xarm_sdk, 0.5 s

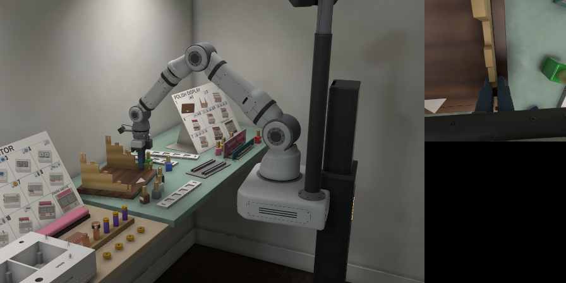R 653 -89 43, 0 0 -100, 8 -100 0, 5. Camera -242 1734 807, 29 -90 -31, -95 -31 1
arm.set_servo_cartesian([653.0, -88.8, 42.8, -179.9, -0.2, 4.8])
arm.set_gripper_position(42)

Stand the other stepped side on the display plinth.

arm.set_servo_cartesian([653.0, -88.8, 42.7, -179.9, -0.5, 4.8])
arm.set_gripper_position(220)
